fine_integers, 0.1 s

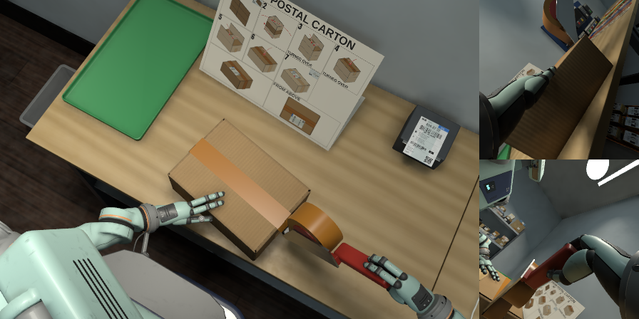R 346 -324 290, 17 87 -46, 12 44 89, 17, tips 12 23 104, 17 52 105, 3 53 105. L 310 53 65, 36 -27 -89, -71 54 -45, 25, tips 47 -87 63, 23 -121 81, 4 -129 85. Base. Camera 93 -176 1245, 31 17 -94, 50 -87 1
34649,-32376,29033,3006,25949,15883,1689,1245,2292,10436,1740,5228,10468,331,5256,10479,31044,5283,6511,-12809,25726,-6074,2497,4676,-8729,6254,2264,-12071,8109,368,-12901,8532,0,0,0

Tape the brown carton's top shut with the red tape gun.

34762,-32209,29205,2954,25796,16066,166,1575,4771,9598,1689,3662,9809,379,4299,10002,30933,5398,5616,-12880,26019,-5505,990,4648,-8750,6279,2341,-11019,9053,534,-11401,9851,15,7,6
